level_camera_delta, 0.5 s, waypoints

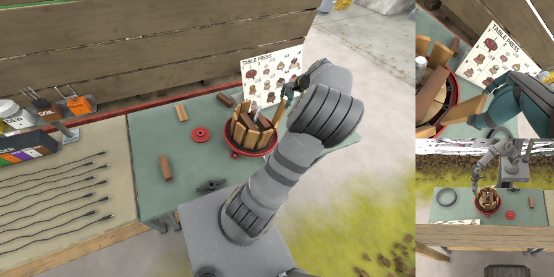R 327 496 537, 2 100 -9, -6 9 99, 29, tips 13 10 105, 13 65 105, 5 38 53. Base. Camera 748, 0 82 57, 100 0 0

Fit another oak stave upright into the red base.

R487522496498500497485t501512499i501489498m500500501 B500500500
